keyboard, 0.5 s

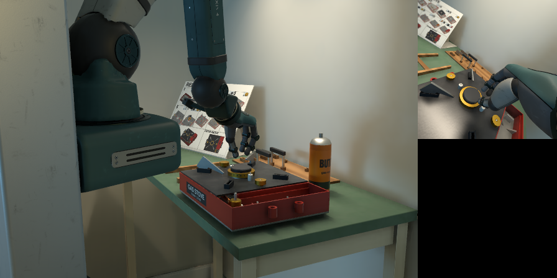R 75 240 1070, 0 94 34, 75 -22 63, 14, tips 15 32 124, 21 61 125, 4 61 125. Base. Camera 383, 0 19 98, 100 1 0

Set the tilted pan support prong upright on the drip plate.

> a67 r2 w58 k3 q13 l2
